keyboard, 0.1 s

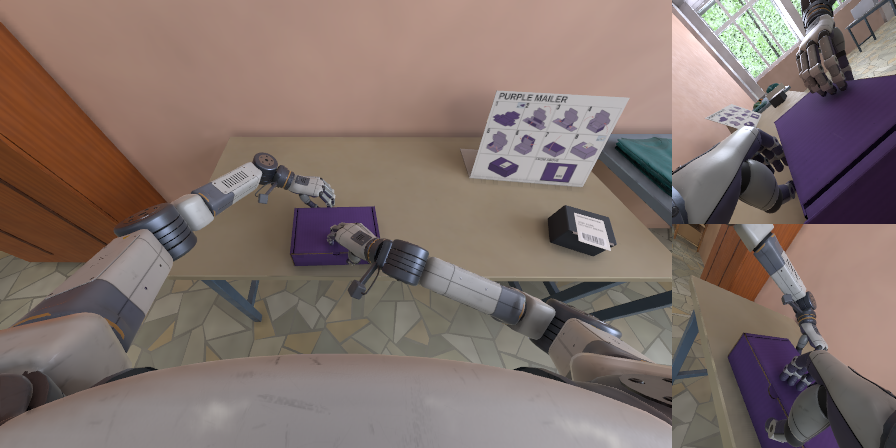R 15 540 298, -20 95 23, -63 -30 72, 54, tips 15 12 124, 21 81 125, 4 82 125, -13 81 121, -27 83 109. L -40 573 475, 42 91 -6, -90 42 13, 20, tips 14 -29 124, 21 -64 125, 4 -64 125, -12 -65 121, -28 -67 109. Base. Head 0 54. Camera 1402, 0 81 58, 100 0 0

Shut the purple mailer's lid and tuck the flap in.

R> f1 x1
